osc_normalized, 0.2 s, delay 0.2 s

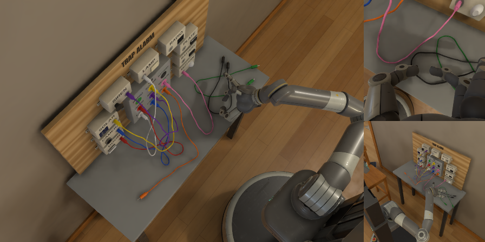R 572 -51 44, 57 34 -74, 54 -84 3, 23, tips 0 -24 158, 30 125 157, 0 22 160, -30 122 159. Base. Camera 234 574 1490, 26 -28 -92, -70 -71 3

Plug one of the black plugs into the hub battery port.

[0.132, -0.168, 0.076, -0.007, -0.035, -0.254, 0.70, 0.000, 0.000, 0.000, 0.000, 0.000, 0.000, 0.000, 0.000, 0.000, 0.000, 0.000, 0.000, 0.000, 0.000, 0.000]
